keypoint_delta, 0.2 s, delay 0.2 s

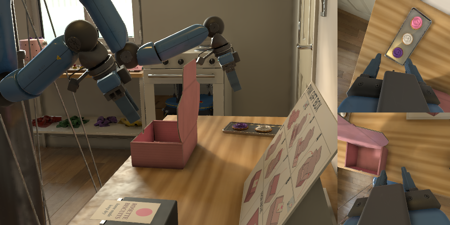R -101 245 974, 45 87 21, 12 18 -98, 43. L 230 276 1439, 34 94 -1, -4 1 -100, 69. Base. Camera 435, -1 25 97, 100 4 0

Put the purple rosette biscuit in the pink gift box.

R498499503501499499501499499 L498499503500500499500500499 B519485488
